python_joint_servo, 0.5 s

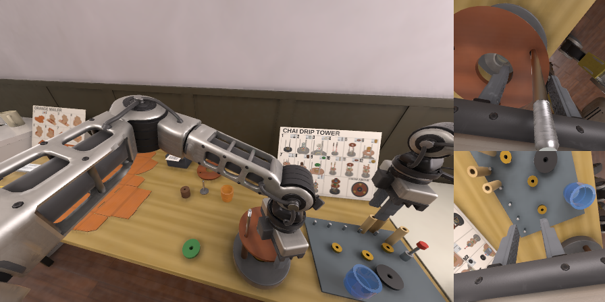R joints 116 56 -125 96 -78 76 -45, 460 -320 202, 0 -1 -100, -98 18 0, 33. L joints 97 4 -106 103 -87 73 29, 328 -52 150, 0 0 -100, -94 -35 0, 58. Torso joints 456. Base. Camera 127 19 550, 82 18 -54, 21 -98 0
right.servo_j([2.016, 0.981, -2.177, 1.680, -1.353, 1.326, -0.793])
right.gripper.move(0.033)
left.servo_j([1.694, 0.070, -1.854, 1.806, -1.511, 1.276, 0.499])
left.gripper.move(0.058)
torso.move(0.456)
base.move(0.000, 0.000, 0.000)

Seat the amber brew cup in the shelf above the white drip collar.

left.servo_j([1.733, 0.099, -1.812, 1.812, -1.464, 1.314, 0.470])
